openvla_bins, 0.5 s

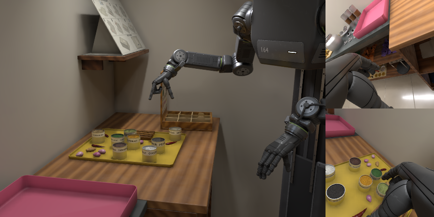R -7 -48 1503, 7 99 -10, -98 5 -21, 61, tips 12 -10 103, 13 89 104, 5 37 63, -9 33 55, -18 32 50. L 326 183 1011, 0 97 24, 94 -8 32, 81, tips 13 10 103, 18 -89 104, 3 -90 105, -11 -90 102, -24 -88 86. Base. Camera 521, 0 -97 -24

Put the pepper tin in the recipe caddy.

128 128 128 128 128 128 190 128 128 128 128 128 128 128 128 128 128 128 128 128 128 128 128 128 128 128 128 128 255 128 128 128 128 128 128 128 128 128 128 128 128 128 128 128 133 139 167
